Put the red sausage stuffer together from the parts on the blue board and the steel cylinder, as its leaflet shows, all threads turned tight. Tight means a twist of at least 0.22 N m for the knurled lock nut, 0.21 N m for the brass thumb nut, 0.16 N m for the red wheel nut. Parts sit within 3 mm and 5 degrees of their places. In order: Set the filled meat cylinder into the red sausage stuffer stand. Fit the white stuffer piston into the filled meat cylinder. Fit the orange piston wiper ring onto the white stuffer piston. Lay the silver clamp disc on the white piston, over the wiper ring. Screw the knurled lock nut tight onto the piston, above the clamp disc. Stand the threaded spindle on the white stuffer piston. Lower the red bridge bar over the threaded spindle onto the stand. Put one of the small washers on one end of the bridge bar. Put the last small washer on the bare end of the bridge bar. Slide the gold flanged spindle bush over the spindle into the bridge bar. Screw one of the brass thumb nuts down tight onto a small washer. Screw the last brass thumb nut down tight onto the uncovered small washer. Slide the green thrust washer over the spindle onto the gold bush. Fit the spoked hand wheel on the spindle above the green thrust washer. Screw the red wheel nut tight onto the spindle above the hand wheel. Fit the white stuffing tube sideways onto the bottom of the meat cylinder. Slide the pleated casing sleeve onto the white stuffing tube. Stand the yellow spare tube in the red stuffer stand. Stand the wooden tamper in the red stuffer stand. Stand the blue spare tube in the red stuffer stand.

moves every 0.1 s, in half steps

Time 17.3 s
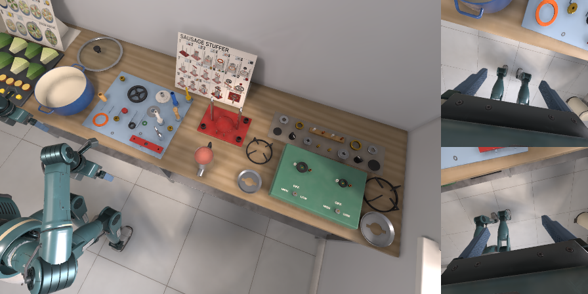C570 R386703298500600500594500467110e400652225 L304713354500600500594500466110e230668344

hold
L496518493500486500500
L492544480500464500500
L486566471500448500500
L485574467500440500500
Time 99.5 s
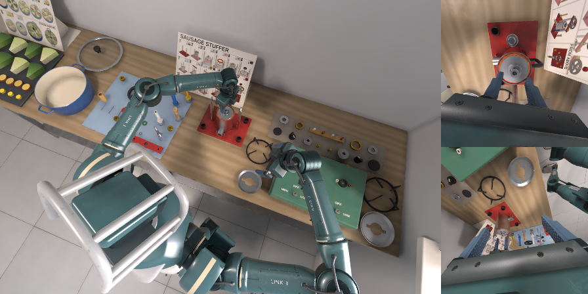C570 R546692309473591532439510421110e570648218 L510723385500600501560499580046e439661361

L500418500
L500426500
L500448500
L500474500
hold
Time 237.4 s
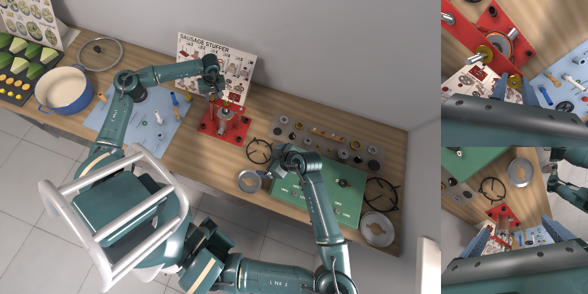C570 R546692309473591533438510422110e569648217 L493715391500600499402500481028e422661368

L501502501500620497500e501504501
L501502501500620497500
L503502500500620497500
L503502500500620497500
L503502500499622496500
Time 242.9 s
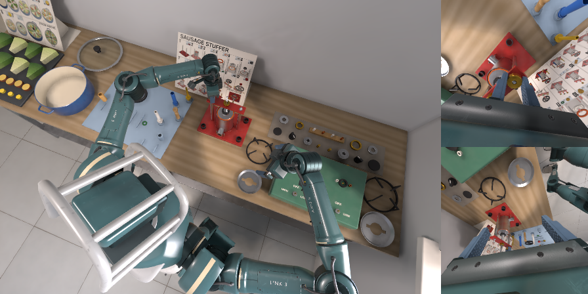C570 R546692309473591533438510422110e569648217 L493716391500600500494500600029e422663369

L501502499500614497500
L501502499499614499500
L501502499499616499500
L501502499500616497500
L501502499500614497500
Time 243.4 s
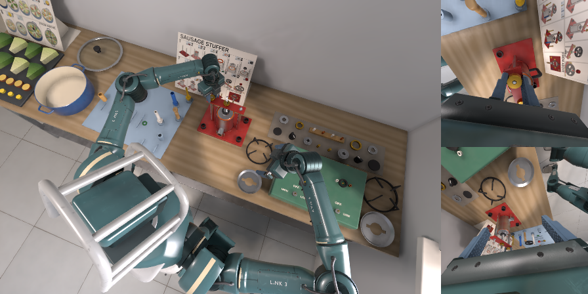C570 R546692309473591533438510422110e569648217 L493716391500600499583500555029e422664369

L501502499501614499500
L501502499501616499500e500498500
L501502501500618500500
L501500501500616500500
L503500500500618497500
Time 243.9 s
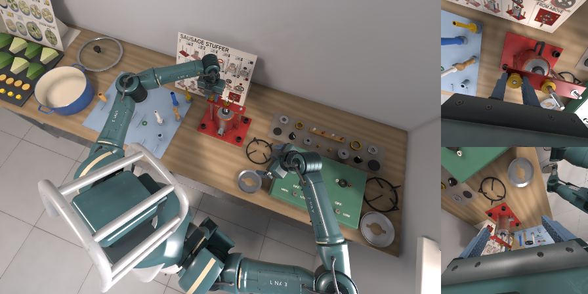C570 R546692309473591533438510422110e569648217 L493716391500600499590500456029e422665369

L501500499500618497500
L501500499500608497500
L501500499501572499500
L501500499500528500500
hold
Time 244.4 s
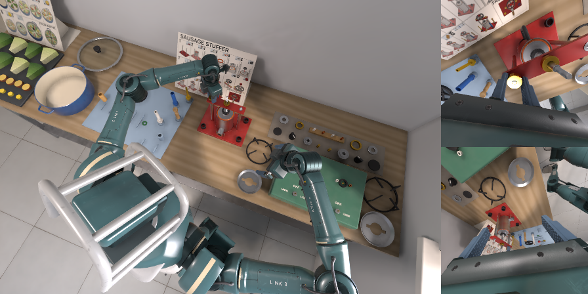C570 R546692309473591533438510422110e569648217 L493716391500600500548500412028e422666369

hold
L501500499499502499511
hold
L500498500
hold
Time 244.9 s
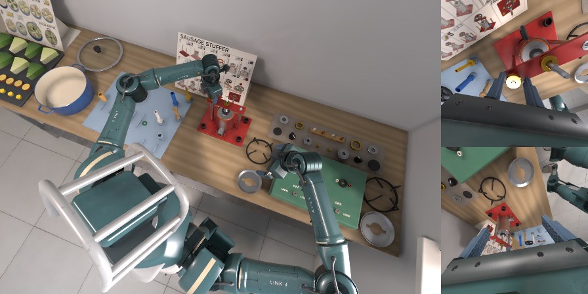C570 R546692309473591533438510422110e569648217 L493716391501600499547499412039e422666369

L499498501500496500500
L500500500500472500500
L500500500500444500500
L500500500500432500500
L500500500499434501461
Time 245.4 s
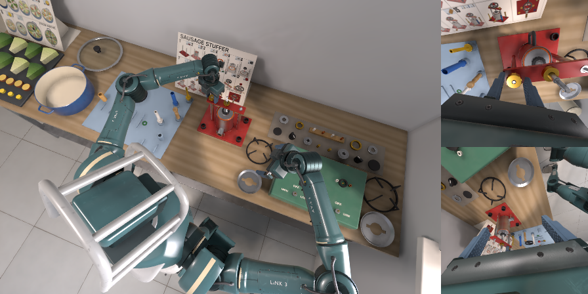C570 R546692309473591533438510422110e569648217 L493716391501600499578499437039e421666369

L500500500499458501500
hold
L501500499500498500500
hold
hold
L501500499501544499500
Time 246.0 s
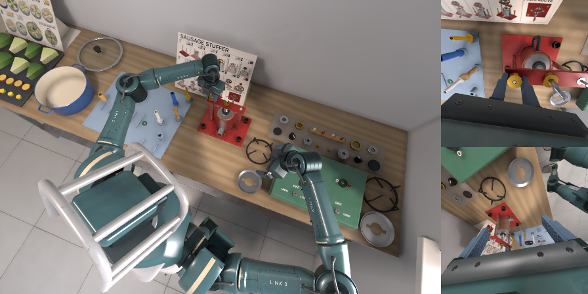C570 R546692309473591533438510422110e569648217 L493716391500600499585499448028e422666369

L501502499501580499500
L501502499500564500500
L503502500500526500500
hold
hold
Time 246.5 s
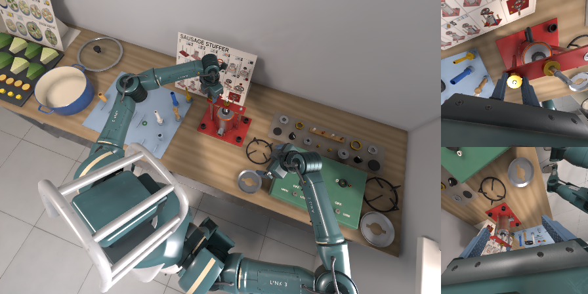C570 R546692309473591533438510422110e569648217 L493716391500600500560500420029e422666369

L503500500499502499511
hold
hold
hold
L497500500500484500500e497492500
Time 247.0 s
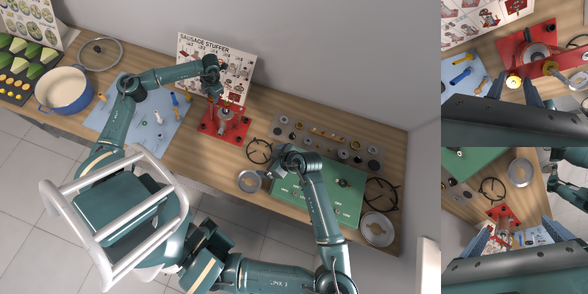C570 R546692309473591533438510422110e569648217 L494716391501600499559499419040e422666369

L497500500500456500500
L500500500500436500500
L500500500500430503500
L500500500500446503460
L500500500500472500500
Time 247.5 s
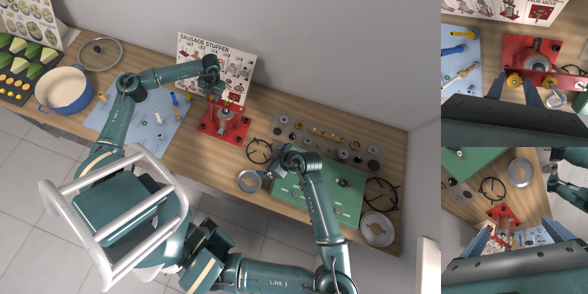C570 R546692309473591533438510422110e569648217 L493715391500600499588500453040e422665369

hold
hold
hold
hold
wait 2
L501500499500544500500
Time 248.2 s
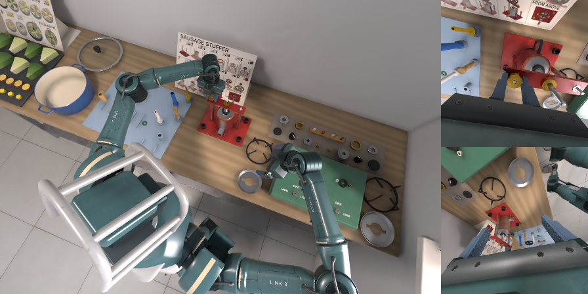C570 R546692309473591533438510422110e569648217 L493716391500600499592499460028e422665369

L501502499500578500500
L501502499500562497500
L501502499499526499500
L501502499500508500500
hold
